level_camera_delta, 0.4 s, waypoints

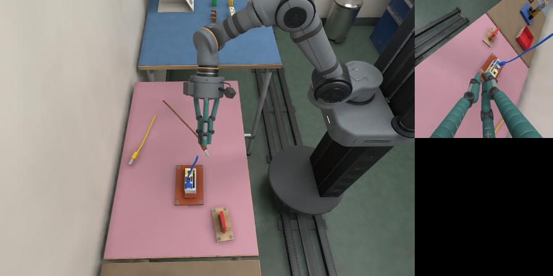R -5 699 461, -4 76 -64, -1 -64 -76, 14. Base. Camera 811, 0 83 56, 100 0 0

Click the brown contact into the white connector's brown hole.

R467499463518432552486 B500499500
